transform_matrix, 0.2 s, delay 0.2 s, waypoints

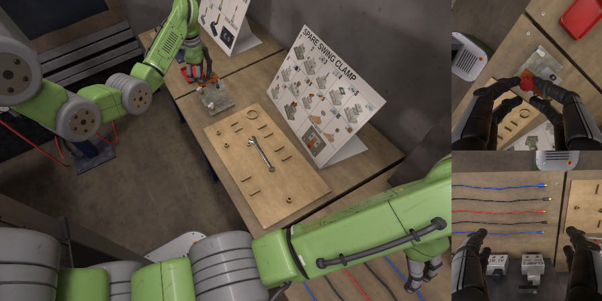R 561 -319 270, 0 0 -100, 0 100 0, 126, tips 18 -74 147, 18 74 147, -18 74 147, -18 -74 147. L 501 458 154, 0 1 -100, 78 62 1, 19, tips 19 17 147, 18 -18 147, -18 -14 145, -18 13 145. Base. Camera 300 -316 817, 15 53 -83, 88 -46 -14
right matrix: -1.000 0.000 -0.002 0.561 0.000 1.000 -0.001 -0.319 0.002 -0.001 -1.000 0.270; gripper: 0.126; thumb: 0.018 -0.074 0.147; index: 0.018 0.074 0.147; middle: -0.018 0.074 0.147; ring: -0.018 -0.074 0.147
left matrix: -0.625 0.781 0.001 0.501 0.781 0.624 0.007 0.458 0.005 0.006 -1.000 0.154; gripper: 0.019; thumb: 0.019 0.017 0.147; index: 0.018 -0.018 0.147; middle: -0.018 -0.014 0.145; ring: -0.018 0.013 0.145
base: 0.000 0.000 0.000

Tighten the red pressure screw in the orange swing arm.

right matrix: -1.000 0.000 -0.001 0.561 0.000 1.000 0.000 -0.319 0.001 0.000 -1.000 0.270
left matrix: 0.317 0.948 0.005 0.484 0.949 -0.317 0.001 0.454 0.003 0.004 -1.000 0.153; gripper: 0.005; thumb: 0.019 0.015 0.146; index: 0.018 -0.016 0.146; middle: -0.018 -0.017 0.146; ring: -0.018 0.016 0.146
